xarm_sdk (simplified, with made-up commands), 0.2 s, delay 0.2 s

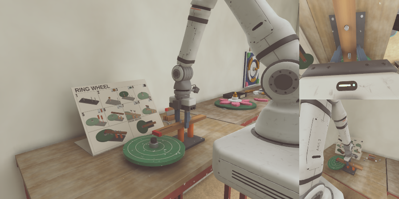R 431 34 88, 0 0 -100, -100 -9 0, 40. Base. Camera -136 612 370, 80 -57 -20, -59 -81 -3
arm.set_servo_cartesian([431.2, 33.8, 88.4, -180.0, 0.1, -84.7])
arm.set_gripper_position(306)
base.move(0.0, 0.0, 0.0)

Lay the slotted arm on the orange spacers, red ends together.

arm.set_servo_cartesian([431.3, 33.9, 88.2, -180.1, 0.1, -84.7])
arm.set_gripper_position(453)
